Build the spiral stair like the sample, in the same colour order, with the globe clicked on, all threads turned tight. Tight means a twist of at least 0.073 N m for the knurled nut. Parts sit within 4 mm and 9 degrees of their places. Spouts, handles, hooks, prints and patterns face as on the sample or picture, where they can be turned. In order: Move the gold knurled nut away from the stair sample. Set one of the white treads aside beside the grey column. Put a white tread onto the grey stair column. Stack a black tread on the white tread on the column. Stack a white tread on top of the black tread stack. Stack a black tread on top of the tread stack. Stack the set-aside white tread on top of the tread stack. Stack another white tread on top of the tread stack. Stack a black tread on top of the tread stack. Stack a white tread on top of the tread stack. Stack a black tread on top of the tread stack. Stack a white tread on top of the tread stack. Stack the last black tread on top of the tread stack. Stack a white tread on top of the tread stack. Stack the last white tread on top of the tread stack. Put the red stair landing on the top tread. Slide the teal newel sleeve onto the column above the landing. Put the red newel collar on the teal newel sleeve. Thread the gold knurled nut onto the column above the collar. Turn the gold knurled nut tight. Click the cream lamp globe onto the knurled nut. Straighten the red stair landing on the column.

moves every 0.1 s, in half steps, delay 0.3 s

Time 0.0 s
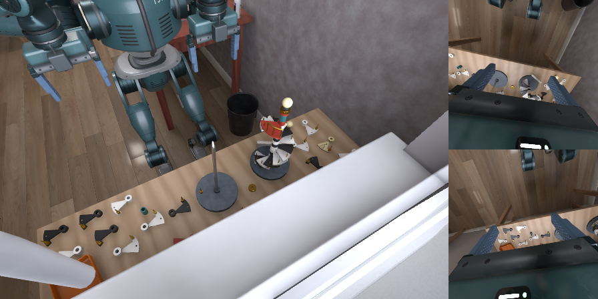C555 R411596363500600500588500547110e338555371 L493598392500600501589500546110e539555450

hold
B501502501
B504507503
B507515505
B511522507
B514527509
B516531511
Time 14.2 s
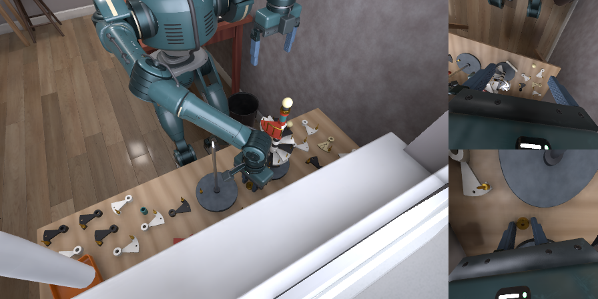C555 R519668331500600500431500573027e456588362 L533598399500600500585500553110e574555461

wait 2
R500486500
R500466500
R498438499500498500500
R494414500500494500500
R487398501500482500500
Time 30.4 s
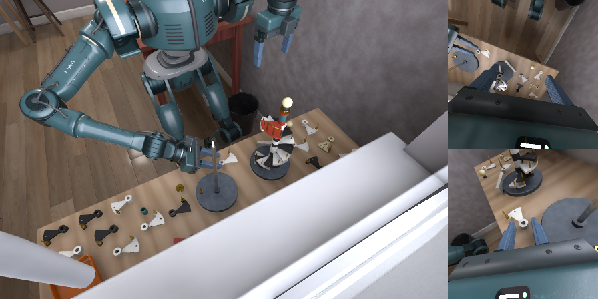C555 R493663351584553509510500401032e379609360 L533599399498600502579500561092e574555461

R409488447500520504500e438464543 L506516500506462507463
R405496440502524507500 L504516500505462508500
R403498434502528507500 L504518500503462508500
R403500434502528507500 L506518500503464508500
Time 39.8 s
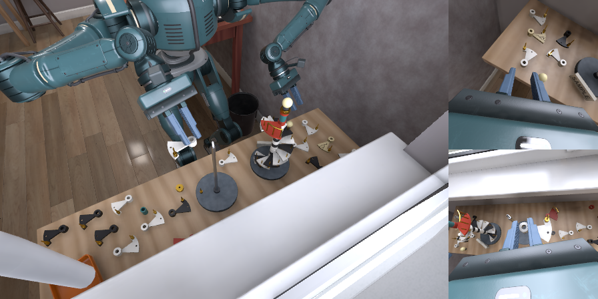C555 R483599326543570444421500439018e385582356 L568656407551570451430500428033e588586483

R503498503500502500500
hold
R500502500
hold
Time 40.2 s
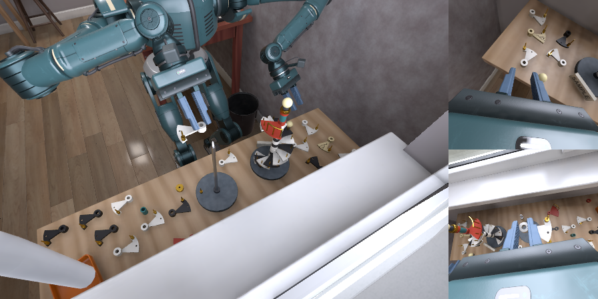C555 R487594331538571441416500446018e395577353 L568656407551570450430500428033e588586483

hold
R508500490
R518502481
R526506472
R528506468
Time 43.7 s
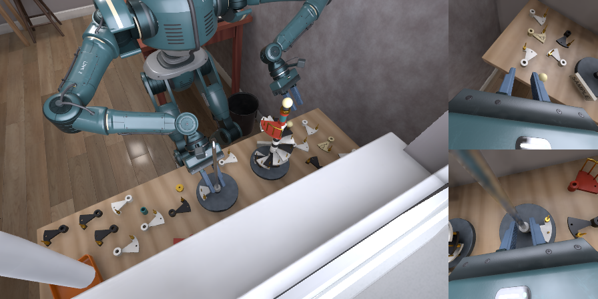C555 R494660324538570440416500446031e399606353 L568656407551570451430500428033e588586483

hold
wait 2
R495490507
R489478517
R479460531e478478500
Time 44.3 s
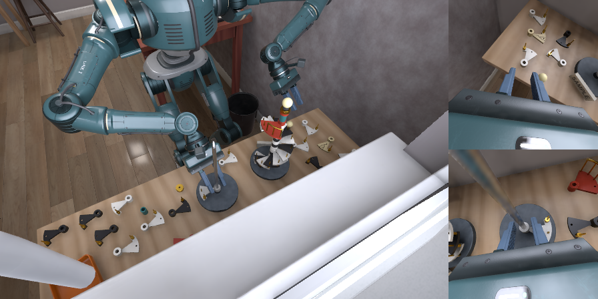C555 R494659324538570440416500446032e399606353 L568656407551570450430500428033e588586483

R468450539502498501500e463470503
R446458524502488501500e434470515
R427476500500478500500e402470531 L500500500
R415492476500472500500
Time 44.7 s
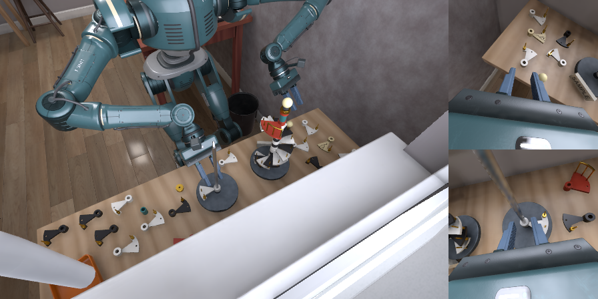C555 R491653328538570440416500446032e397604353 L568656407551570450430500428033e588586483

R409504463500468500500
R407508457500466500500
R408508456500466500500
R418506457498468499500
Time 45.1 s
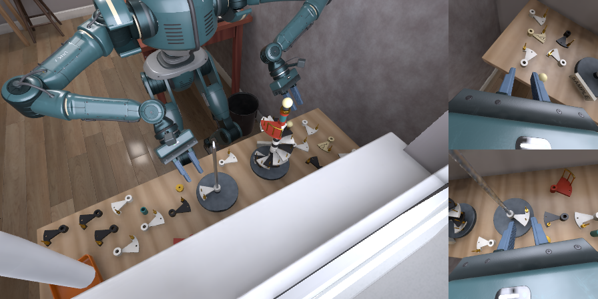C555 R475649327547571448426500433032e378597359 L568656407551570450430500428033e588586483

R425506460498472499500
R426508463498474499500
R428508465498474499500
R426508465500472500500
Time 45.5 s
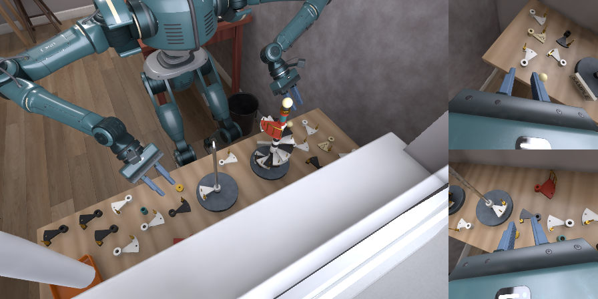C555 R456651318558571460444500417032e360593371 L568656407551570450430500428033e588586483

R420508463499470502500
R413508460499466502500
R409510458500464500500
R410508456498464499500
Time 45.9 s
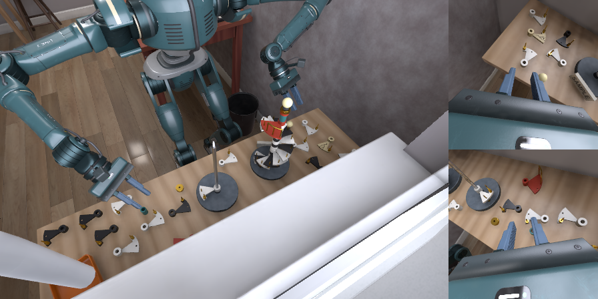C555 R440652311565571473461501408032e355592377 L568656407551570450430500428033e588586483

R413508458498466499500
R420508463498468499500e539510461
R438506472498476499500 Le501492498
R460502480497486501500
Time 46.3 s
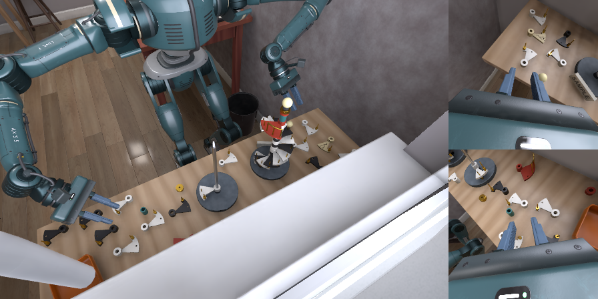C555 R420654302570571490486500401032e356593375 L568656407551570450430500428033e588586483

R479502492499494502500
R493502497
hold
hold
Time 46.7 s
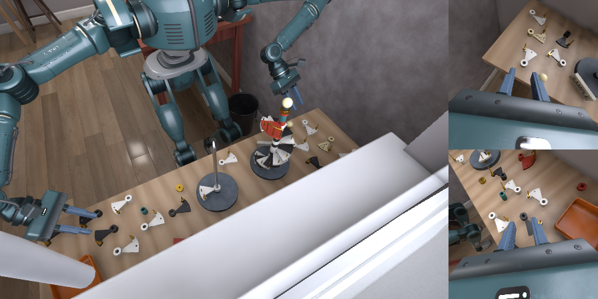C555 R409655297571570501501500400032e364595368 L568655407551570450430500428033e588585483

hold
R509506499
R519514501500498500500
R533526502
R542532503
R542532503500498500500
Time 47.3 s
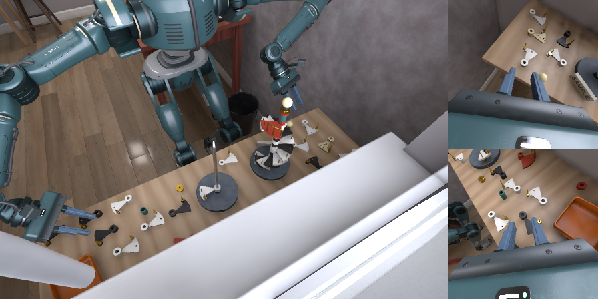C555 R409655297571570501501500400032e364596368 L568656407551570450430500428033e588585482

R532528502
R521524502
R510518502
R504510501
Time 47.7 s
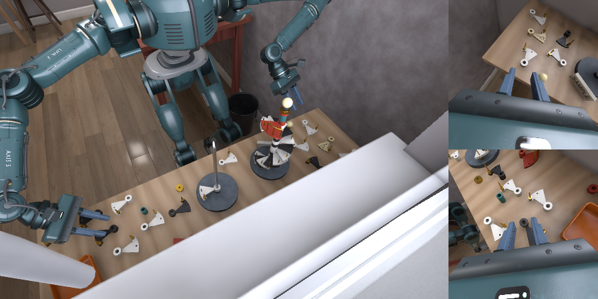C555 R417661297571570502503500400032e367598366 L568656407551570450430500428033e588585482

hold
hold
R500500500500500500468
hold
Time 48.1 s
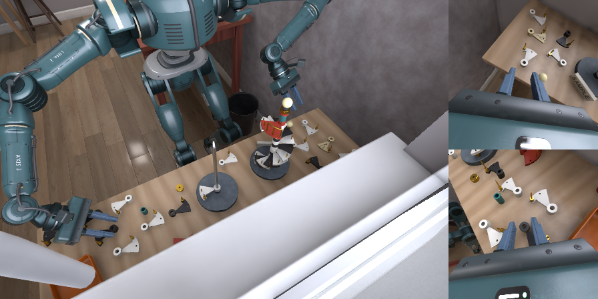C555 R420665297571570502503500400032e369599365 L568656407551570450430500428033e588585482

hold
hold
hold
hold
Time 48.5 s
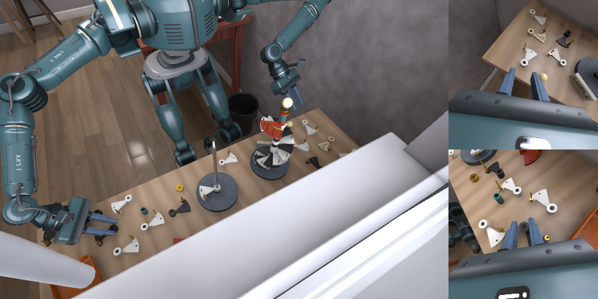C555 R420665297571570502503500400019e369599365 L568656407551570450430500428033e588585482

R500488500
R501472498
R504446500
R511426504
R534418513500496500500
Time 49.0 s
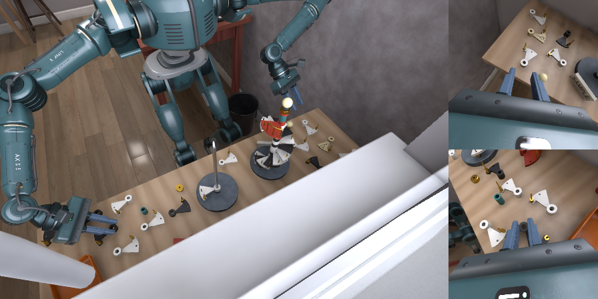C555 R420664297571570502503500400018e368599365 L568656407551570451430500428033e588585482

R558422522500492500500
R573428526502490501500
R575432527500490500500
R579432529500490500500
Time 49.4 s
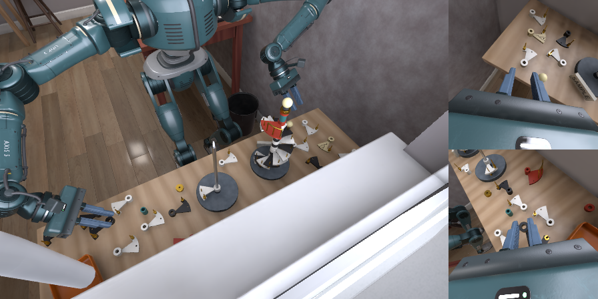C555 R425649299571571503505500400018e365594367 L568656407551570450430500428033e588585482

R579434529501492498500
R579434529501492498500
R577434528500490500500
R577432528500490500500e535474477
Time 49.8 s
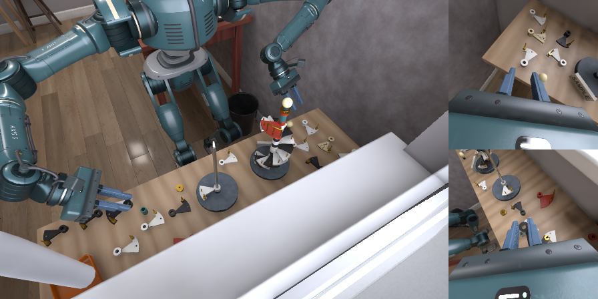C555 R441634305570571508512500401018e366591366 L568656407551570451430500428033e588585482

R577434528500490500500e536470480
R577434528500492500500
R575436527500492500500
R577434528501490498500
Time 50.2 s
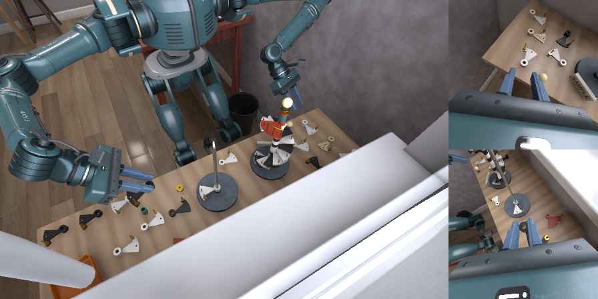C555 R458620311569571513518500402018e372587362 L568656407551570451430500428033e588585482

R575434527501490498500
R572438526500492500500
R564446523500494500500
R545460516500496500500
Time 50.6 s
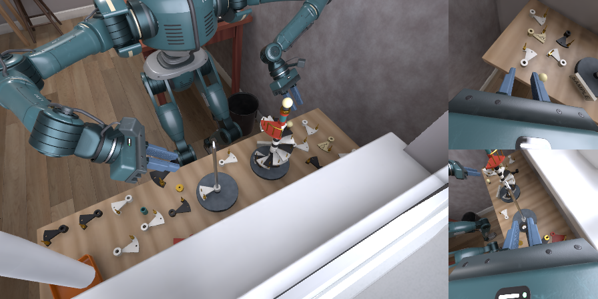C555 R476604317568570519526500403018e384580356 L568656407551570451430500428033e588585483

R529476509
R511488504500498500500
R504496501
hold
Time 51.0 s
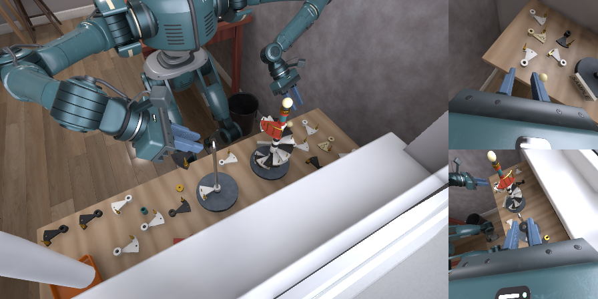C555 R486595321567571521529500404018e392576354 L568656407551570451430500428033e588585483

hold
hold
R510502508 L507506492
R522504515 L515516484
R533506521 L525528473
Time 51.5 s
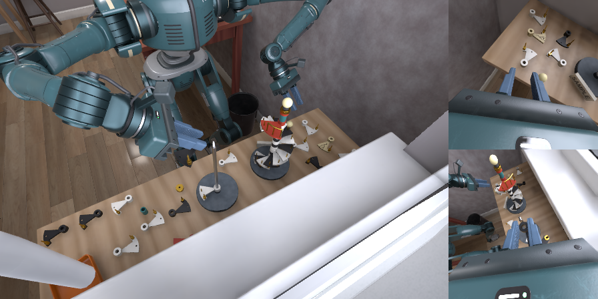C555 R487595321567571521530500405018e394575354 L568656407551570450430500428033e588585483

R534508522 L533536466
R522512515 L533536466
R510520506 L526532472
R502532501e491506501 L516526481e494504483
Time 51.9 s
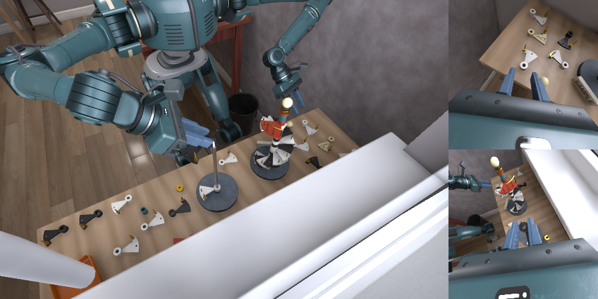C555 R491595324567571521530500405018e395575354 L571659404551570451430500428033e588586481

R500548500 L510520491500500500467
R499568502 L505512498
R500586500
R499602497
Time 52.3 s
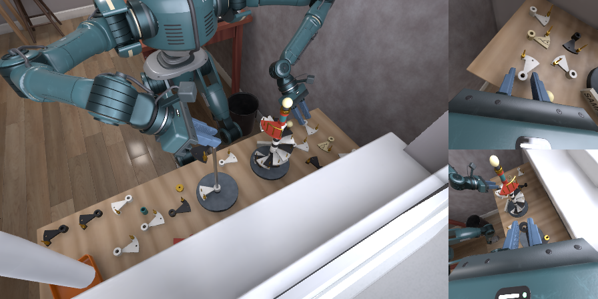C555 R495601326567571521530500405018e395577353 L577666397551570451430500428033e587589476

R499610497
R500614500500502500500
R500612500e501538498
R500602500
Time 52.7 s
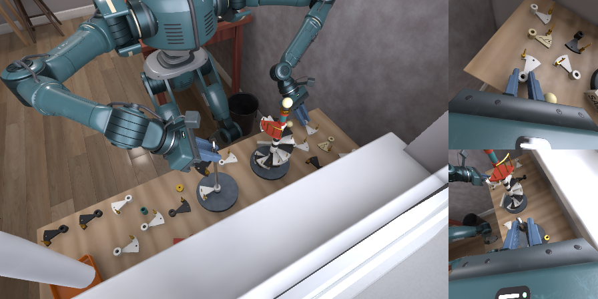C555 R494617326567571521530500405018e394583353 L577667397551570451430500428018e587589476

R500590500
R500566500
R500546500
R500534500
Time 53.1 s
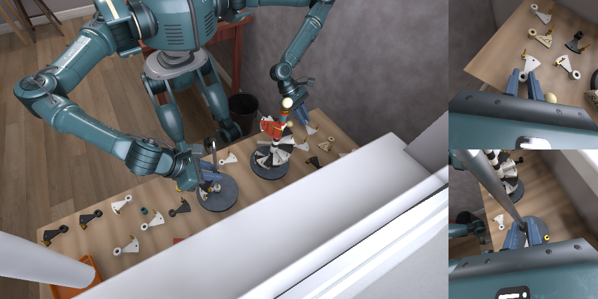C555 R494641326567571521529500404018e394592353 L577667397551570451430500428018e587589476

R498532499
R498526499
R500520500
hold
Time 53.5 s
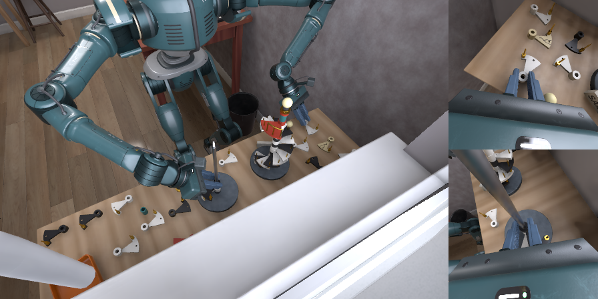C555 R494652326567571521529500404018e395598353 L577667397551570451430500428018e587589476

R500504500
hold
hold
R500502500
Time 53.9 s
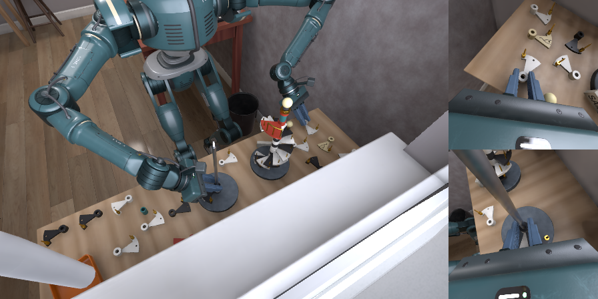C555 R494656326568571521529500404018e395600353 L577667397551570451430500428018e587589476

R500500500500500500514
hold
hold
R500498500
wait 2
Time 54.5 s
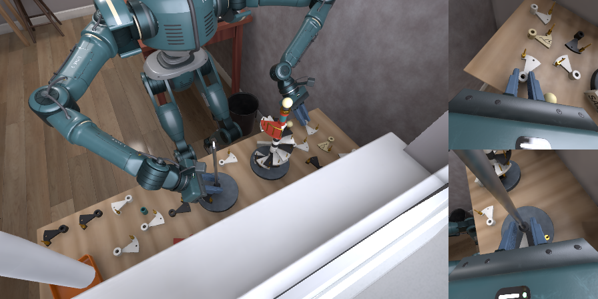C555 R494657326568571521529500404032e395600353 L577667397551570451430500428018e587589476

hold
R491490496 L500486500
R479478494 L498468499
R461458489 L493438497e501470513
R450448485500502500500 L485416494500504500500e499458514
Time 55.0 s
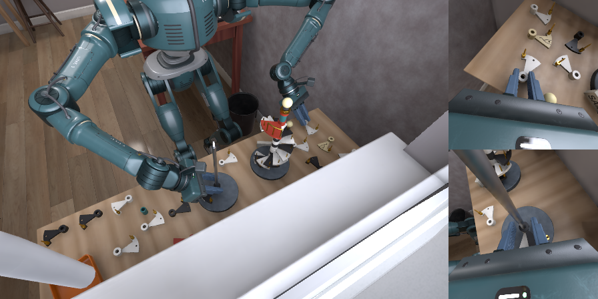C555 R494656326568571521529500404032e395600353 L577667397551571451430500428018e587589476

R444456483500514500500 L463408484500510500500e497452503
R448476490502528501500 L441414475502518501500e494454489
R455490493500536500500 L428416470500522500500e488452476
R461502496500536500500 L426418469500522500500
